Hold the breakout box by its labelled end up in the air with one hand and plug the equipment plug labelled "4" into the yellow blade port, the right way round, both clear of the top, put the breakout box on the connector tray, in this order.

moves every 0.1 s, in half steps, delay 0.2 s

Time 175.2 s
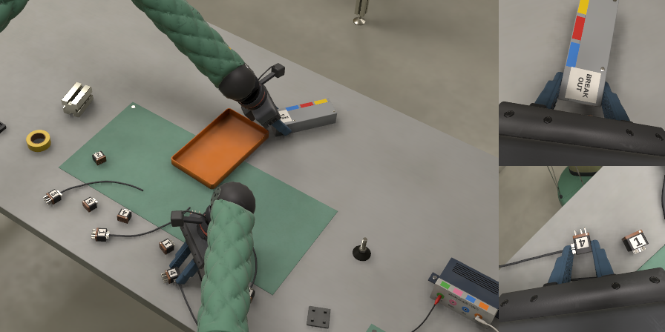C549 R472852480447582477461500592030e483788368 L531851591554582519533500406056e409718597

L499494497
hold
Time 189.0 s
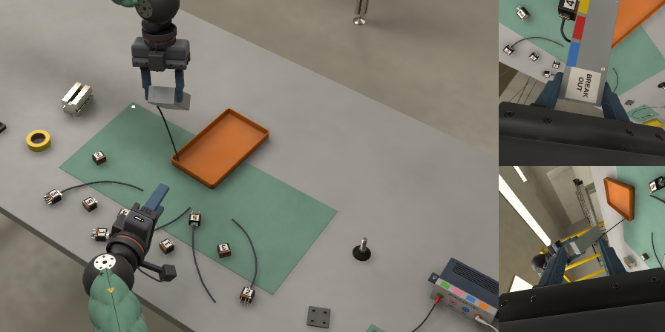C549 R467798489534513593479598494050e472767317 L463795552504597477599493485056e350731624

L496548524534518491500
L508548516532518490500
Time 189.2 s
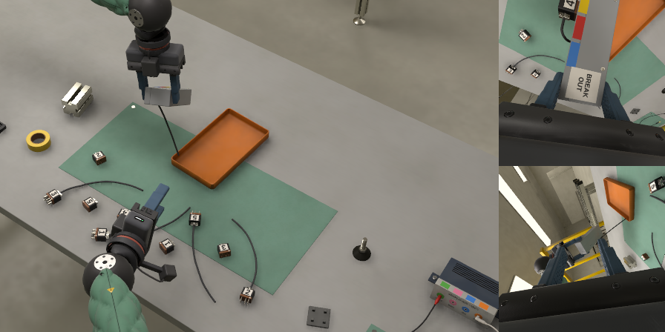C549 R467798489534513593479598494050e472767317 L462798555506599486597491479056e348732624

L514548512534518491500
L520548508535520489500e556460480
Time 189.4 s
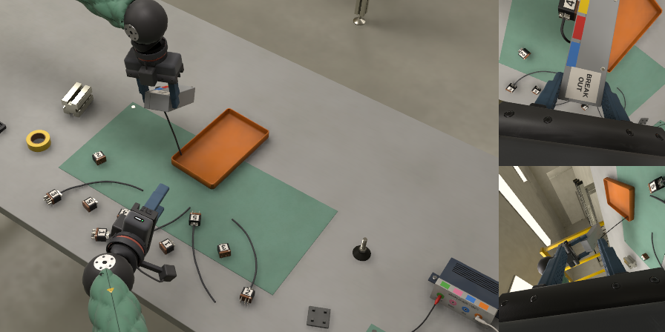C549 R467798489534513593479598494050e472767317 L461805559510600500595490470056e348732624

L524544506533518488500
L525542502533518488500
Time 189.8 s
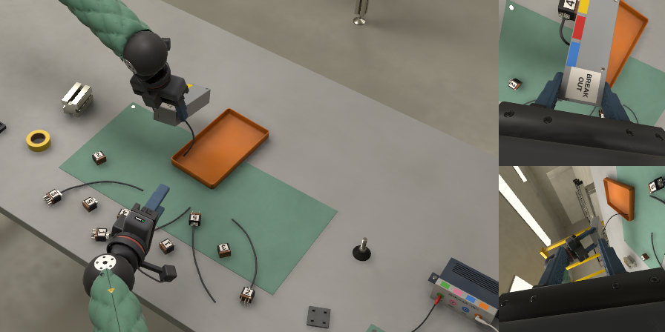C549 R467798489534513593479598494050e472767317 L466815561519596521589492456056e357725621

L529540497531518489500
L531540498528516490500
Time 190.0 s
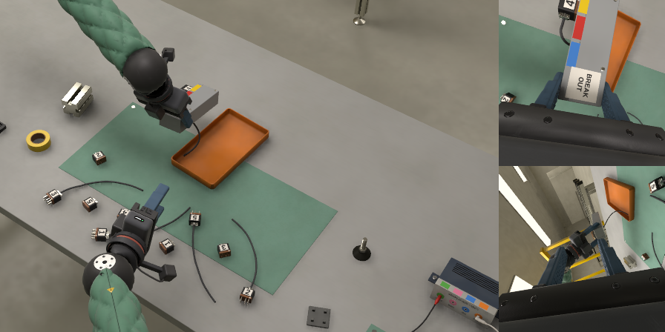C549 R467798489534513593479598494050e472767317 L469820561524592531586494449056e364720618

L530540495524512490500
L529542493516506494500e583504472
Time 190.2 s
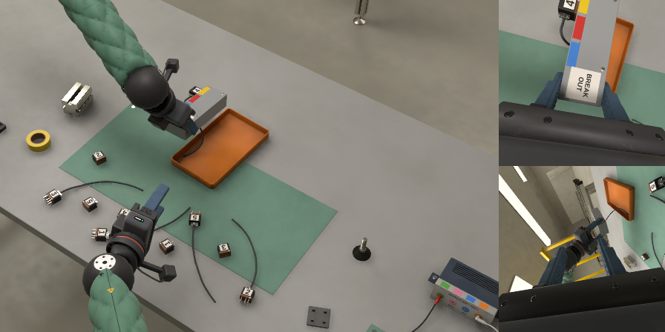C549 R467798489534513593479598494050e472767317 L473825561530587539582497443056e371716614

L527542492
L525540493
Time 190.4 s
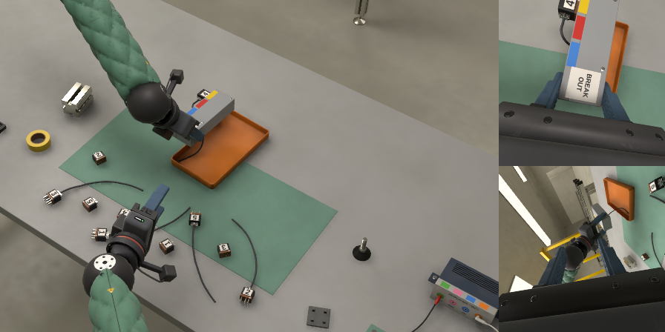C549 R467798489534513593479598494050e472767317 L476829561534583544580499440056e379715611

L521532491
L514524493
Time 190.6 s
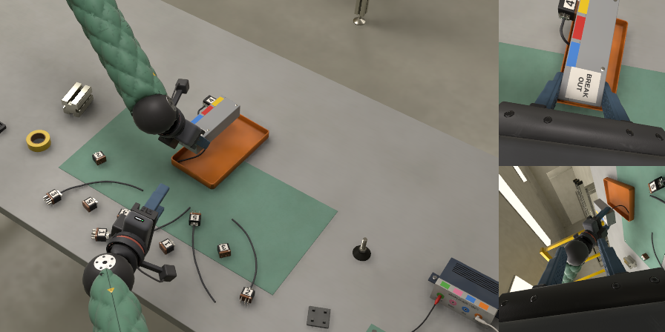C549 R467798489534513593479598494050e472767317 L479833560534582545580500440056e386716609

L509514495
L503504497
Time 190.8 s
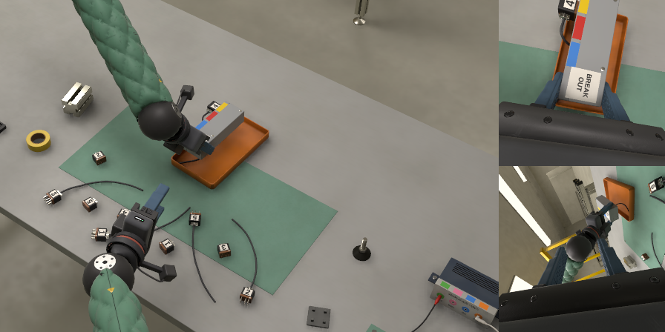C549 R467798489534513593479598494050e472767317 L482838560534582545580500440056e391717608

hold
hold
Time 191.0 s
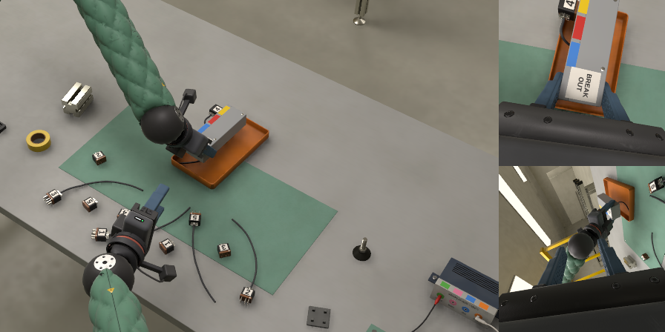C549 R467798489534513593479598494050e472767317 L483840559534582545580500440056e393717607

hold
hold
hold
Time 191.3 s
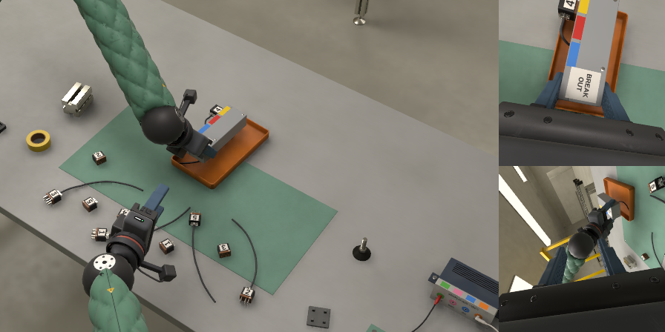C549 R466798489534513593479598494050e472767317 L483840559534582545580500440056e393717607

L499494502
hold
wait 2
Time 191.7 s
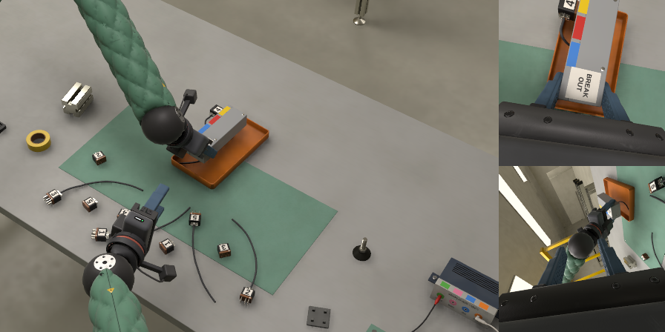C549 R467798489534513593479598494050e472767317 L483840560534582545580500440056e393717607

L497478497
L496458498
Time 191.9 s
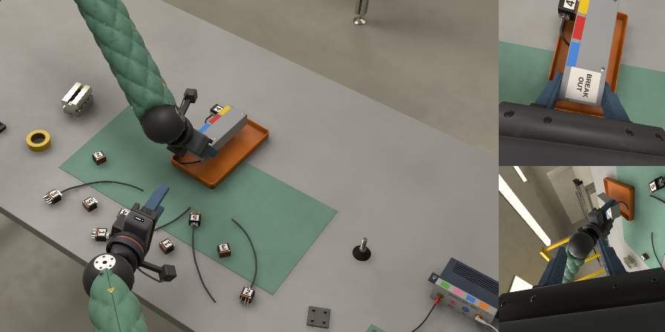C549 R467798489534513593479598494050e472767317 L483840560534582545580500440056e393717607

L490432502e469480507
L479420509503502499500
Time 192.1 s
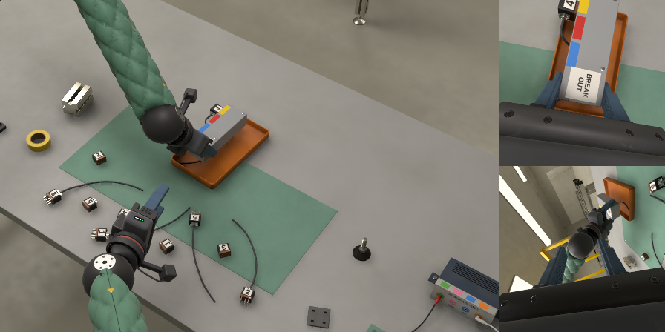C549 R467798489534513593479598494050e472767317 L483839560534583545580500440056e393717607

L455428520
L430452532
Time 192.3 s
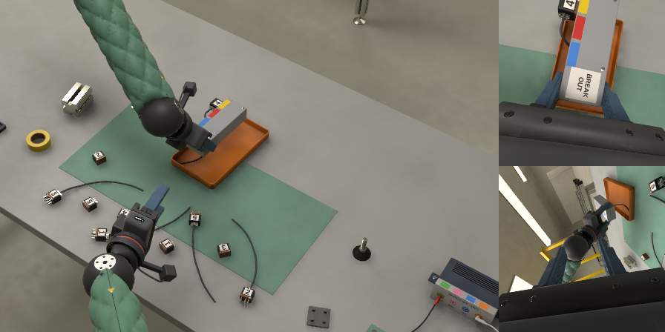C549 R467798489534513593479598494050e472767317 L482833560534583545580500440056e388715608

L417478543e402540548
L413496546
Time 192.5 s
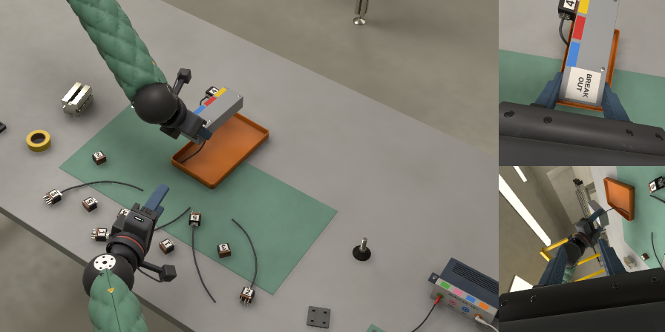C549 R466798489534513593479598494050e472767317 L478825562535582545579500439056e380713611

L419522542
L431542534503500499500
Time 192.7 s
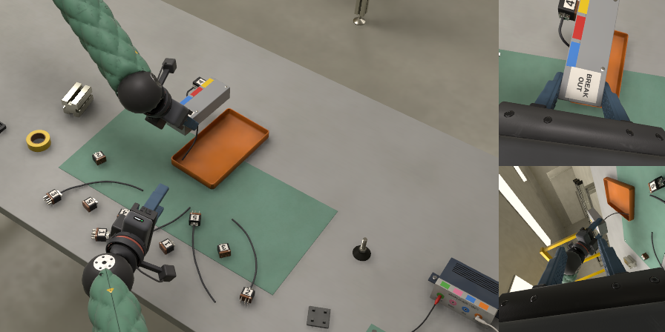C549 R466798489534513593479598494050e472767317 L470823566535582545579499439056e368717616

L455558520e477558519
L479564509
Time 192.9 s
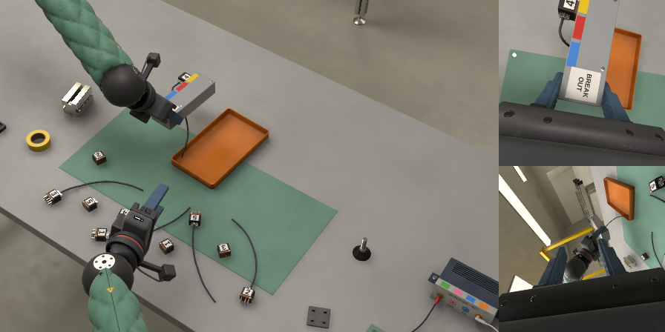C549 R466798489534513593479598494050e472767317 L462825571535582545579499439056e356725621

L493556501
L499538497
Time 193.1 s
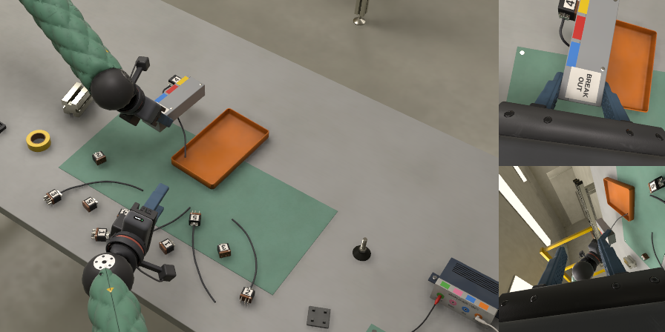C549 R466798489534513593479598494050e472767317 L457831573536582545579499439056e351732624

L508514492
L519502486
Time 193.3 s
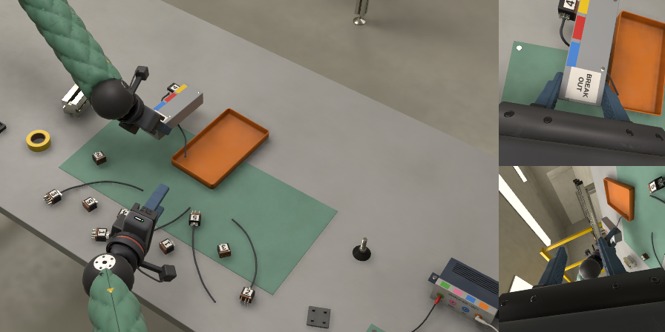C549 R467798489534513593479598494050e472767317 L456838574535582545579500439056e354734624

L533496477
L550498469
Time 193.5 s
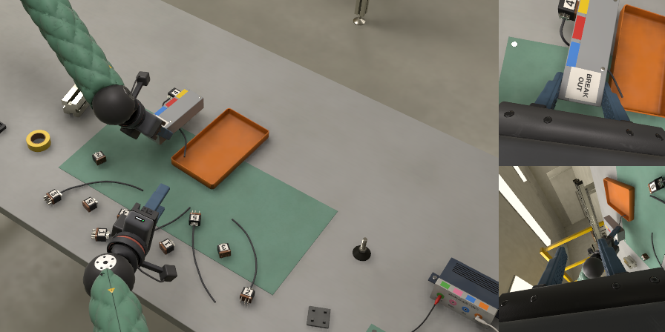C549 R467798489534513593479598494050e472767317 L456841574535582545579500439056e357733623

L559498464
L559498462
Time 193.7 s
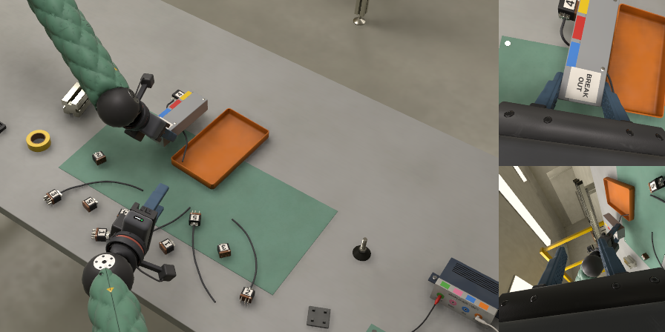C549 R466798489534513593479598494050e472767317 L460841572535582545579500439056e363730621

L561498463e595478460
L559498464
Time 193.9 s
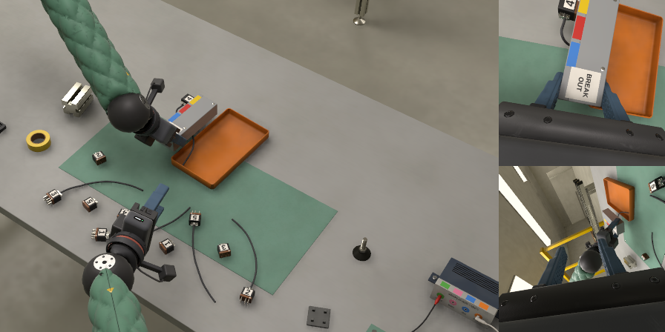C549 R467798489534513593479598494050e472767317 L466841568535582546579500439056e373725617

L553498466
L548498468
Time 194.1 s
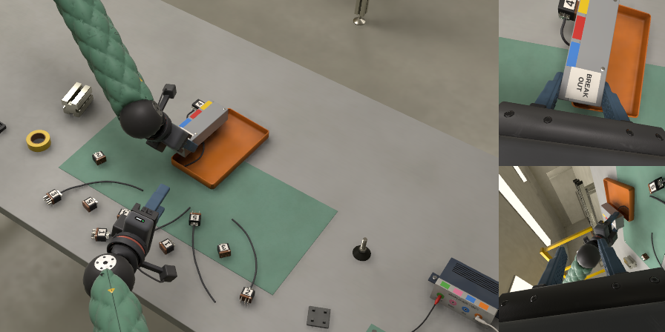C549 R467798489534513593479598494050e472767317 L473842564535582545579500439056e382723613

L536496476
L522496483
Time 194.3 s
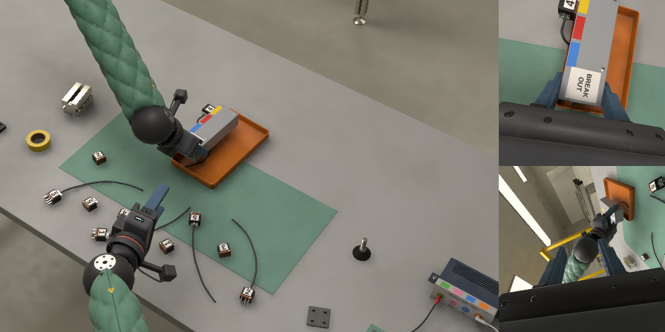C549 R467798489534513593479598494050e472767317 L479842561535582545579500439056e390721610

L509494493
hold
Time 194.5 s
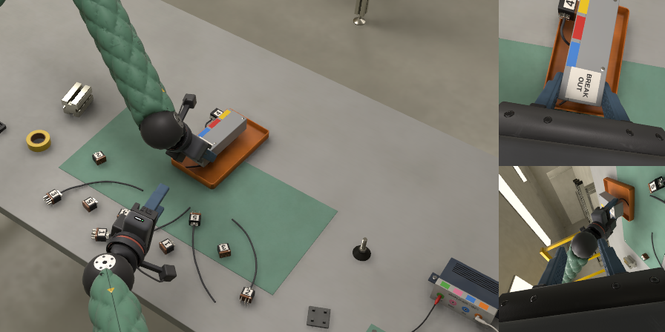C549 R467798489534513593479598494050e472767317 L483843558535582545579500439056e395720606

L498494499
hold
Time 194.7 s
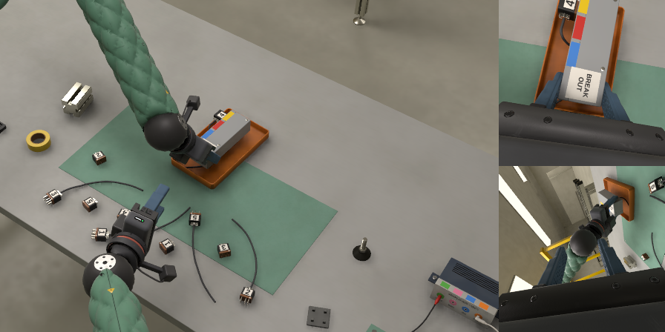C549 R467798489534513593479598494050e472767317 L485843557535582545579500439056e397719605

L497492497
L494478498
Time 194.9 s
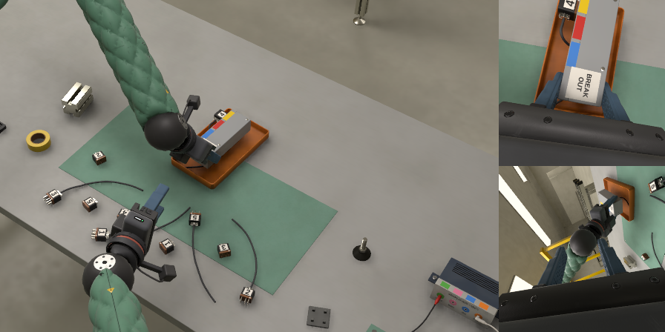C549 R466798489534513593479598494050e472767317 L485842558535582545579499439056e397719606

L493458497
L489428495e472480505
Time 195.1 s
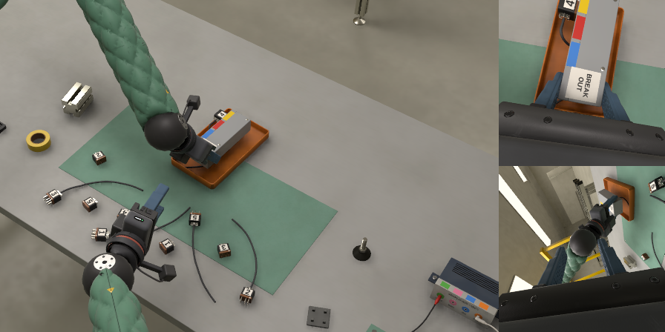C549 R467798489534513593479598494050e472767317 L485842558535582545579499439056e397719605

L484408496
L479398498
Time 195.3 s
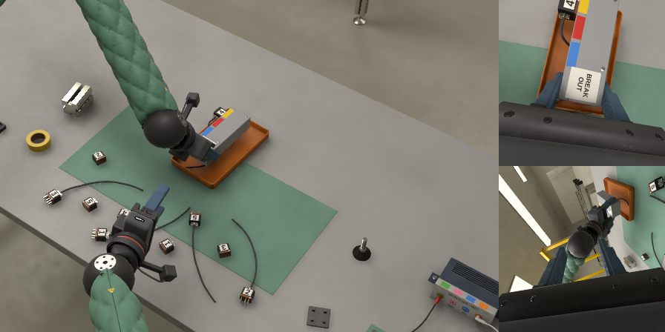C549 R467798489534513593479598494050e472767317 L485839557535582545579499439056e395718606

L472398499
L458404506e434482518
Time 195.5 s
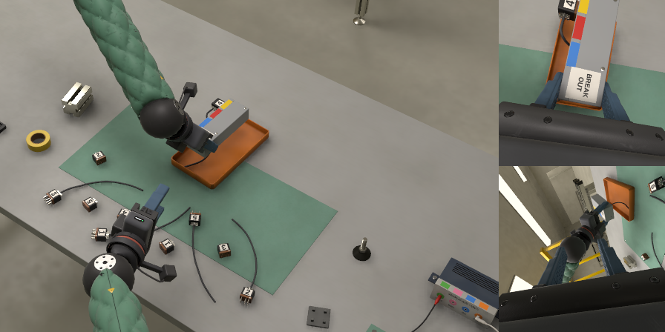C549 R467798489534513593479598494050e472767317 L483830557536582545579499439056e389715607

L442414515
L427434524
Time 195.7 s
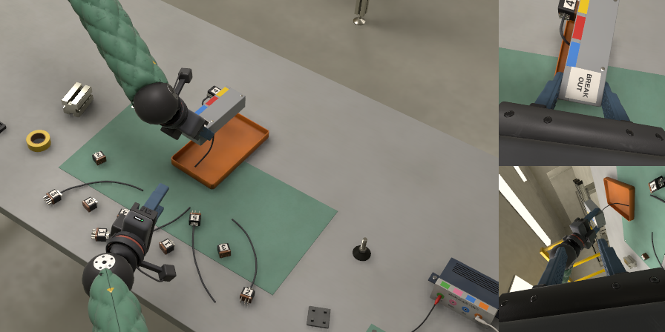C549 R466798489534513593479598494050e472767317 L481822557536582545579499439056e382711608

L416450530
L415462532e400558543
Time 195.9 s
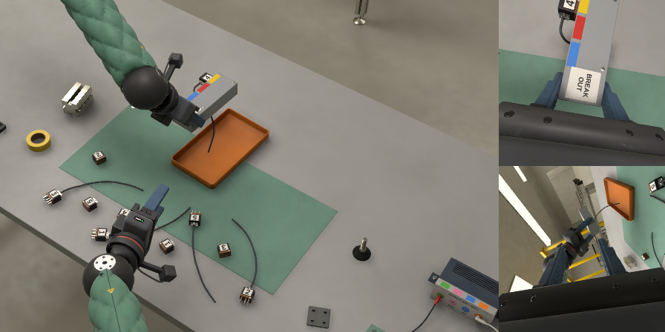C549 R467798489534513593479598494050e472767317 L475811559536582545579499439056e372711612

L421468528e407572541
L442480519
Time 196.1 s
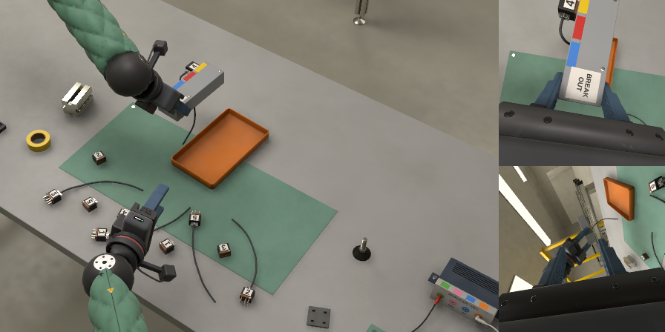C549 R466798489534513593479598494050e472767317 L467806562536582545579499439056e360715617

L462486512
L481492505
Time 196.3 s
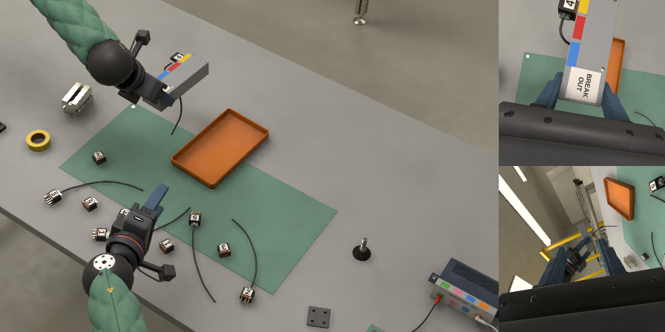C549 R466798489534513593479598494050e472767317 L458803565536582545579499439056e348724622

L493494501
hold
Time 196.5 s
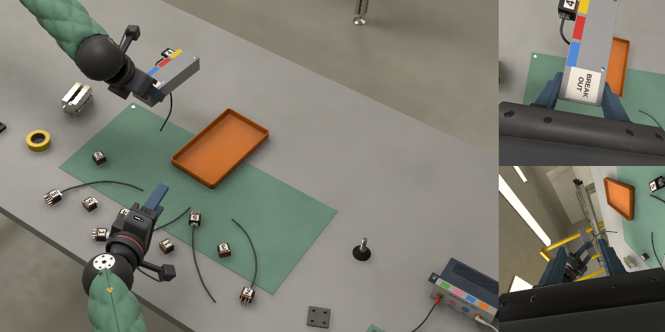C549 R466798489534513593479598494050e472767317 L454802566536582545579499439056e343729624

hold
hold
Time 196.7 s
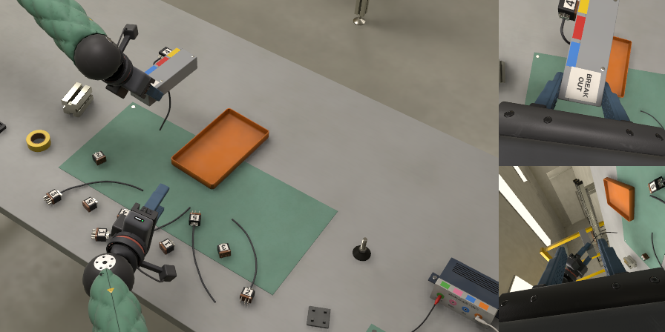C549 R467798489534513593479598494050e472767317 L454802567535582545579500439056e342730624

hold
L496494498
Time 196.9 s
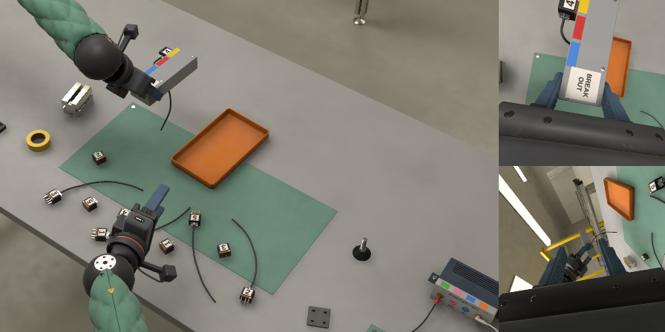C549 R467798489534513593479598494050e472767317 L454802567535582545579500439056e342730624

hold
hold
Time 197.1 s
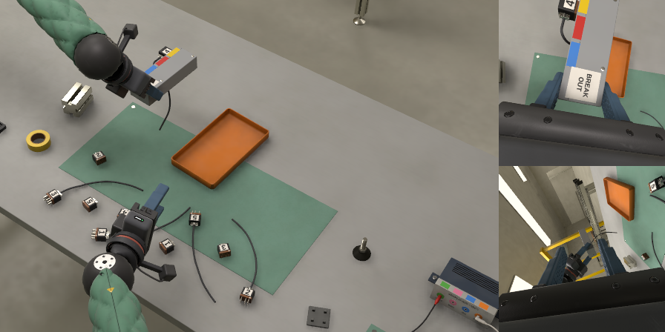C549 R466798489534513593479598494050e472767317 L453802567535582545579499439056e342730624

hold
hold
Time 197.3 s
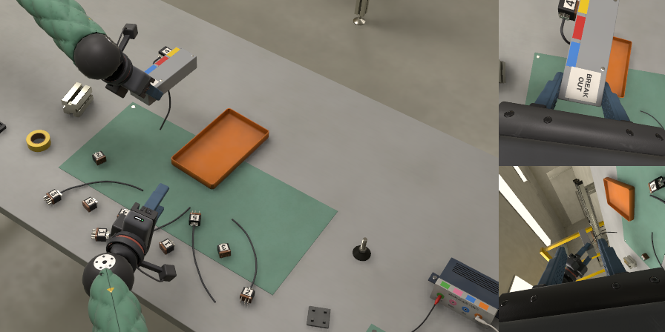C549 R466798489534513593479598494050e472767317 L453802567535582545579499439056e342730624

L491502511501498498500
L484508524
L482512527
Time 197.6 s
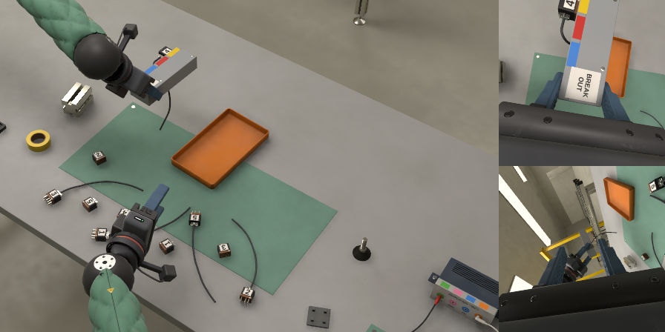C549 R467798489534513593479598494050e472767317 L453802567535582545579499439056e342730624

L483510525
L481510525
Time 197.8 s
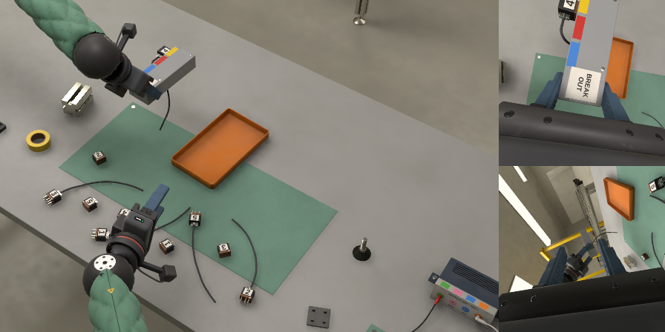C549 R467798489534513593479598494050e472767317 L452803569535582545580499440056e339736626

L483510521e477552508
L486508518e481482499
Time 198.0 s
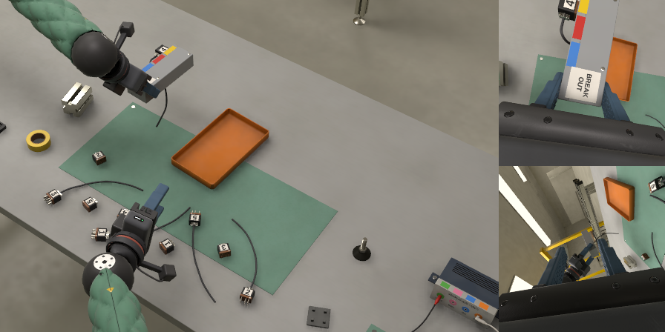C549 R466798489534513593479598494050e472767317 L451805572536582545580499440056e335744627

L484510528e475416487
L473524543e464398478
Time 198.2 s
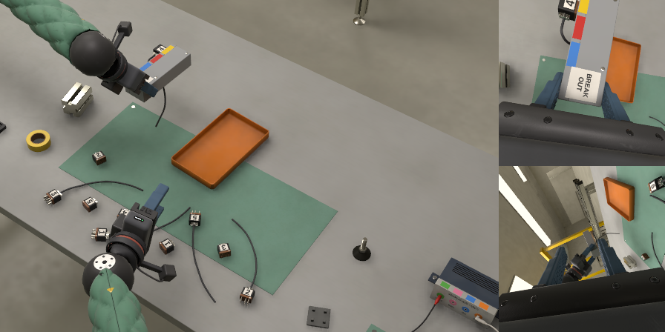C549 R466798489534513593479598494050e472767317 L450807574536582545580499439056e332752628

L473538554
L484552548
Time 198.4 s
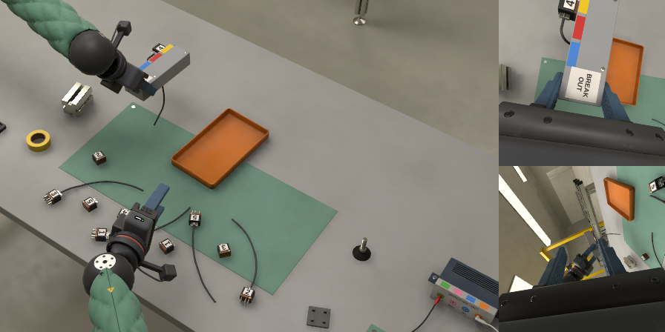C549 R467798489534513593479598494050e472767316 L449808577535582545580499440056e330743627

L506552526
L523534501
